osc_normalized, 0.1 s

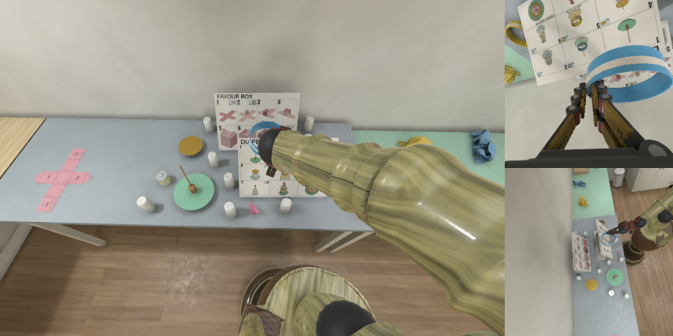R 499 258 1227, 69 1 -73, 1 100 2, 7. Base. Camera 39 217 1779, 50 17 -85, 33 -94 0

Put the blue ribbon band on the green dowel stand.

[-0.002, 0.005, -0.007, 0.000, 0.000, 0.000, 0.99, 0.000, 0.000, 0.000]
